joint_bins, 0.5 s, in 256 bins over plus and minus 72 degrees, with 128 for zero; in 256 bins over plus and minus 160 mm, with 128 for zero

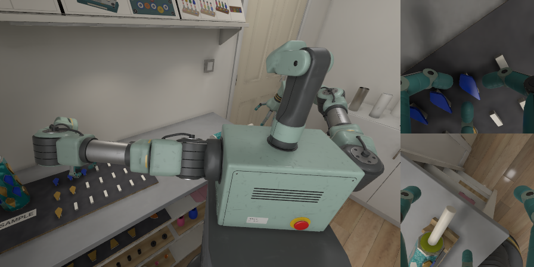R joints 102 22 -119 47 -75 70 -42, 725 -207 137, 29 24 -93, -71 -59 -37, 138, tips 0 -77 146, 67 38 146, -67 39 147. L joints 55 94 -75 68 -105 86 -108, 274 734 24, 0 0 -100, 57 -82 0, 43, tips 0 30 132, 25 -15 132, -26 -15 133. Torso joints 334. Base. Camera -335 196 659, 84 0 -54, 3 -100 5

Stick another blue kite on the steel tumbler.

128 128 128 128 128 128 128 249 128 128 128 128 128 128 128 128 128 127 128 127 129 129 125 131 50 128 123 128 122 132 128 134 132 128 128 128 128 128
